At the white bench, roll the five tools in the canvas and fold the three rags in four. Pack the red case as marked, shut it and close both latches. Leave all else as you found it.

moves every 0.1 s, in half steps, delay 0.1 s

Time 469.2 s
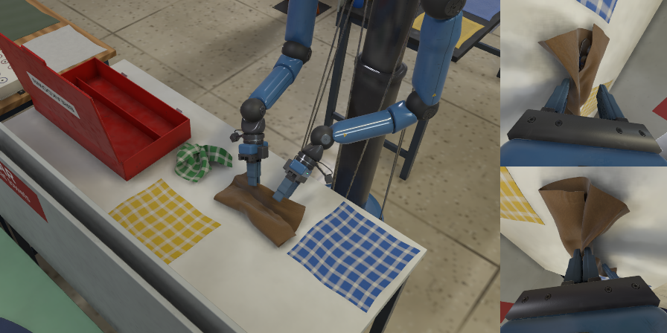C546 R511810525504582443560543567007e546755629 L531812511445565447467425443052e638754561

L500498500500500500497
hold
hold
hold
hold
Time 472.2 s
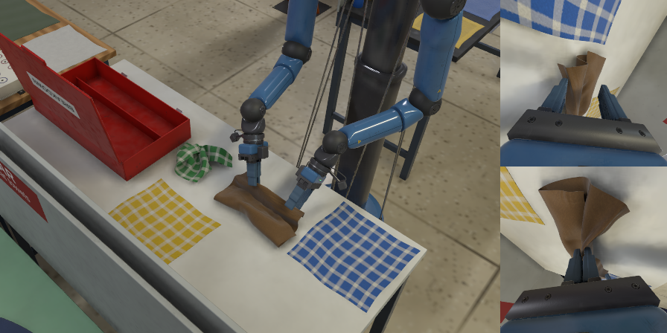C546 R511810525504582443560543567007e546755629 L541812504450573454456433440059e641754565

L505520504493506502500
L502522501495506503500
L497520495495508503500
L492516488495510503500
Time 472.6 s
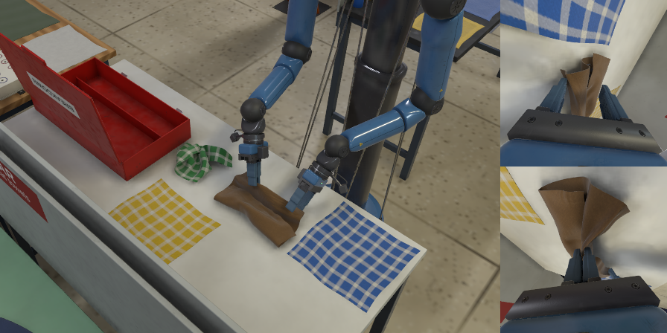C546 R511810525504582443560543567007e546755629 L542817505447570453456429445062e643753566

L487510484496508505500
L485504483498504503503
L485500480498502503500
L483498479
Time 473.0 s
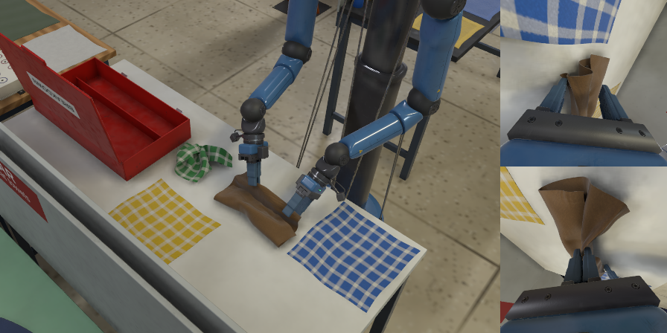C546 R511810525504582443560543567007e546755629 L539818501442567453455426450062e640754565

L488494483499500502500
L490486487
L492480491
R500498500 L493476492
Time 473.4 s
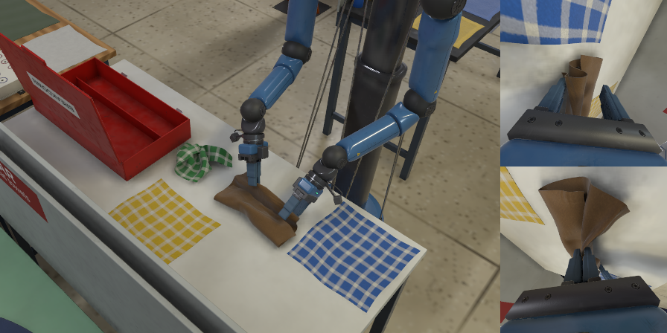C546 R511810525504582443560543567007e546755629 L536816497441566453456425450065e636754564

R497500498 L493476489
R494500495 L492478488500500500496
R492500494 L490480487
R491502493 L488484486498500499493
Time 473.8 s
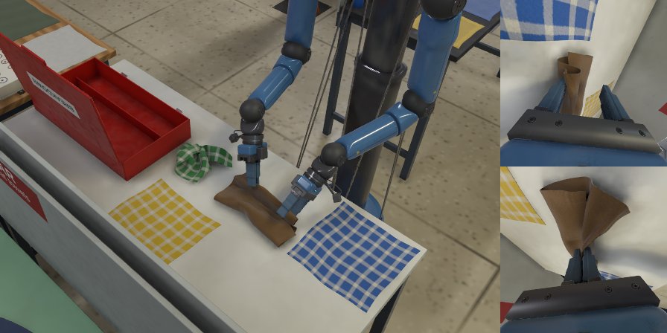C546 R511810524504582443560543567007e546755628 L534812495441566453456425450065e635755563

R490504490 L485488483
R489504488501500498500 L484494482500500500497
R487506487502500497500 L485500480
R486508486502500497500 L483502479500500500497
